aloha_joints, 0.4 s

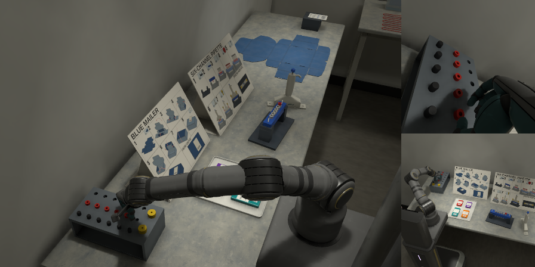R joints -58 55 -46 84 5 34 61, 578 163 103, 0 0 -100, 84 -54 0, 12, tips 14 22 90, 14 57 92, 6 37 62. Torso joints 573. Base. Camera 104 736 991, 30 -72 -63, -92 -40 2
[-1.004, 0.952, -0.802, 1.467, 0.088, 0.591, 1.069, 0.16, 0.014, 0.022, 0.090, 0.014, 0.057, 0.092, 0.006, 0.037, 0.062, 0.573, 0.000, 0.000, 0.000]

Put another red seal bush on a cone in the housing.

[-0.997, 0.986, -0.791, 1.466, 0.095, 0.564, 1.082, 0.10, 0.014, 0.025, 0.090, 0.015, 0.053, 0.092, 0.006, 0.037, 0.062, 0.573, 0.000, 0.000, 0.000]
